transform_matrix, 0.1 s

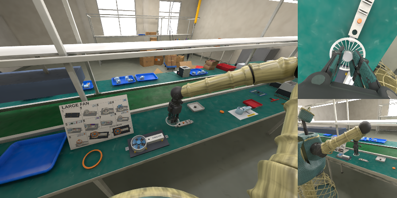R 619 -286 99, 0 -1 -100, -98 -22 0, 26. Head -10 36. Camera 137 -17 658, 80 -14 -58, -18 -98 0
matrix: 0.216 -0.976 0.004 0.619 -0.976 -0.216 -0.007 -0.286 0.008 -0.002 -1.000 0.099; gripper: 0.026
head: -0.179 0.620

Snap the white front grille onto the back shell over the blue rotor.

matrix: 0.222 -0.975 -0.002 0.600 -0.975 -0.222 0.001 -0.238 -0.002 0.001 -1.000 0.097; gripper: 0.018
head: -0.177 0.620
